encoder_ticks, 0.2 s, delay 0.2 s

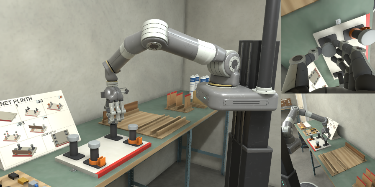R joints -29 70 -67 102 50 78 152, 583 -158 120, -2 2 -100, -52 86 3, 44, tips 0 -32 176, 30 21 176, 0 35 179, -30 21 176. Torso joints 918. Base. Camera 512 1193 535, -5 -98 -20, -100 5 1
1720,2839,1288,3205,2620,2933,3782,44,0,-32,176,30,21,176,0,35,179,-30,21,176,918,0,0,2048

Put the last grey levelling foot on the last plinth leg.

1731,2814,1316,3203,2601,2897,3619,52,0,-37,176,30,26,176,0,40,179,-30,26,176,918,0,0,2048
